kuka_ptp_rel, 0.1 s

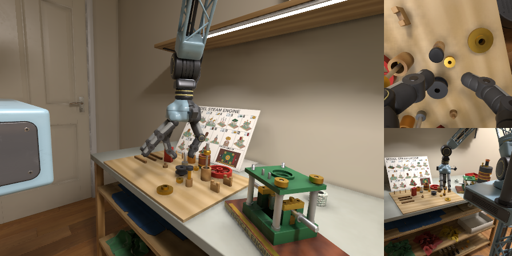R joints 33 42 52 126 -57 40 -92, 567 83 922, 0 -1 -100, -88 47 -1, 37, tips 0 -31 176, 30 124 157, 0 29 178, -30 125 157. Torso joints 546. Camera 132 -349 1096, 73 66 -15, 68 -74 5

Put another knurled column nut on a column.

PTP_REL {A1 -0.97, A2 0.87, A3 -1.22, A4 -0.02, A5 -1.16, A6 -1.18, A7 1.39}
GRIP(36.4)
